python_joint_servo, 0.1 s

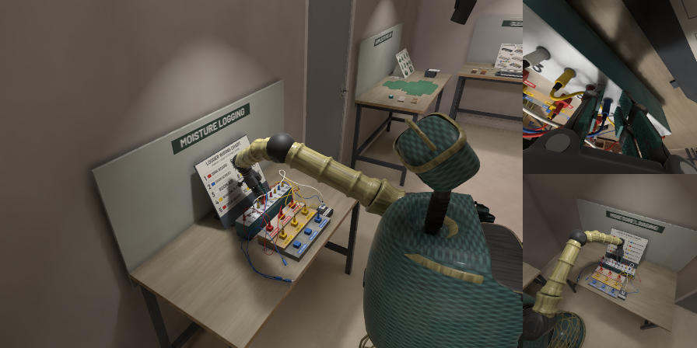R joints 112 4 -37 69 17 -71 131, 763 -585 129, -43 -10 -90, 24 -97 -1, 27. Torso joints 732. Base. Camera 228 808 1166, 31 -80 -52, -94 -33 -5
arm.servo_j([1.958, 0.077, -0.647, 1.204, 0.295, -1.243, 2.292])
arm.gripper.move(0.027)
torso.move(0.732)
base.move(0.000, 0.000, 0.000)

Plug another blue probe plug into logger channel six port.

arm.servo_j([1.991, 0.064, -0.653, 1.217, 0.291, -1.251, 2.286])
